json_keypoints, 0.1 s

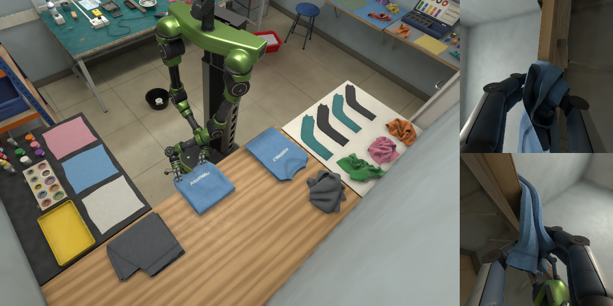R 342 197 752, 75 48 46, -14 -57 81, 4, tips 0 -10 142, 12 11 145, -12 11 145. L 524 155 752, 57 72 39, 11 40 -91, 3, tips 0 9 144, 12 -11 145, -12 -11 145. Base. Camera 963 720 2160, -47 -26 -84, -57 82 7
{"right": {"points": [252.1, 139.3, 696.6, 343.4, 203.5, 742.4, 340.2, 189.7, 761.9], "thumb": [0.0, -10.3, 142.4], "index": [11.5, 10.8, 144.7], "middle": [-11.5, 11.1, 144.8]}, "left": {"points": [455.3, 68.5, 705.4, 525.5, 159.8, 741.1, 522.9, 150.5, 762.3], "thumb": [0.0, 9.5, 143.6], "index": [11.5, -11.2, 145.3], "middle": [-11.5, -10.7, 145.0]}, "base": [0.0, 0.0, 0.000]}

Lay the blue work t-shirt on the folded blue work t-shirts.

{"right": {"points": [252.1, 138.4, 699.5, 342.7, 202.4, 746.4, 340.0, 191.2, 762.7], "thumb": [0.0, 6.8, 133.4], "index": [11.5, -2.6, 139.5], "middle": [-11.5, -2.9, 138.8]}, "left": {"points": [453.5, 66.9, 711.2, 523.9, 158.7, 744.4, 522.0, 151.4, 762.9], "thumb": [0.0, -9.2, 133.8], "index": [11.5, 4.3, 138.5], "middle": [-11.5, 3.4, 139.3]}, "base": [0.0, 0.1, 0.000]}
